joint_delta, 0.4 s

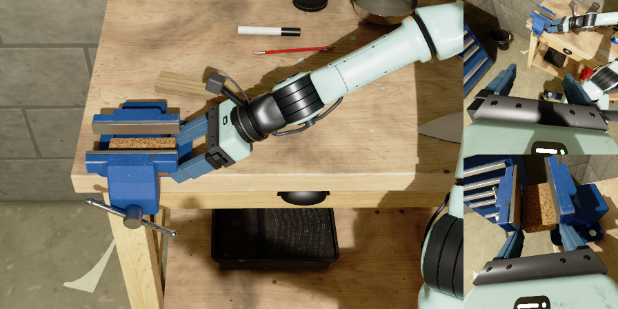R joints -54 -36 -72 129 70 -10 54, 348 -406 78, 83 1 -56, 1 -100 0, 72. L joints -40 -17 -19 105 20 64 119, 273 70 308, 20 -77 -61, -95 -30 7, 94. Torso joints 285. Camera 264 297 864, 0 -67 -75, -100 1 0

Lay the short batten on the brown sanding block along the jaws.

R818579674557535675509500 L500501500500500500500500
